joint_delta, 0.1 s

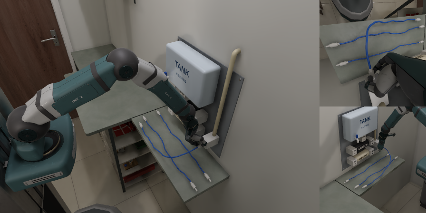R joints 0 59 86 15 -130, 694 -37 980, 63 -47 -62, -27 62 -74, 4, tips 20 33 107, 18 59 110, 7 45 63. Torso joints 838. Camera 287 -561 1775, 26 71 -65, 94 -34 0

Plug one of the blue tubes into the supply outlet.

R500499500501499508t500493500i500507498m500499501
